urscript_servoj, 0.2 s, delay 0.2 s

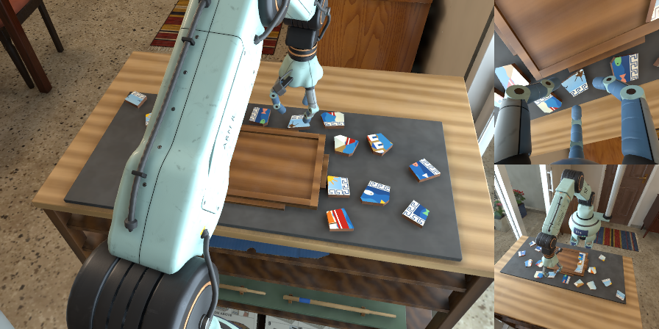R joints 4 44 77 1 52 -47, 584 -42 69, -1 1 -100, 75 67 0, 57, tips 0 -36 146, 32 18 147, -31 18 147. Torso joints 280. Base. Camera -160 -170 718, 63 22 -75, 28 -96 -5
servoj([0.0719, 0.7739, 1.3397, 0.0190, 0.9041, -0.8125])
rq_move(153)
set_thumb([0.000, -0.036, 0.146])
set_index([0.032, 0.018, 0.147])
set_middle([-0.031, 0.018, 0.147])
set_torso([0.280])
set_base([0.000, 0.000, 0.0000])

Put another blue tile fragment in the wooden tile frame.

servoj([0.0787, 0.8051, 1.2960, 0.0158, 0.9091, -0.7559])
rq_move(152)
set_thumb([0.000, -0.037, 0.146])
set_middle([-0.032, 0.018, 0.147])
